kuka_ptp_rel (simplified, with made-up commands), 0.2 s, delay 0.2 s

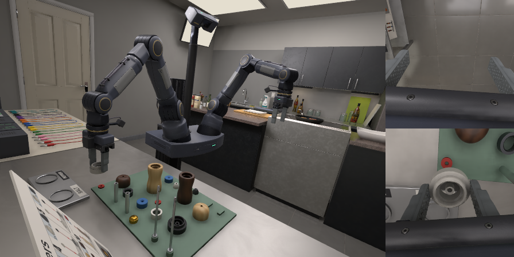R joints 55 18 -20 95 0 48 2, 189 -615 963, 0 1 -100, 97 25 0, 54. L joints -14 24 1 84 -20 78 20, 483 167 1139, 0 0 -100, 0 100 0, 110. Torso joints 573. Base. Camera 837 -842 1291, -67 70 -25, 70 70 11

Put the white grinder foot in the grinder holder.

R: PTP_REL {A1 3.81, A2 5.73, A3 0.55, A4 -9.68, A5 2.41, A6 3.94, A7 -2.87}
R: GRIP(44.3)
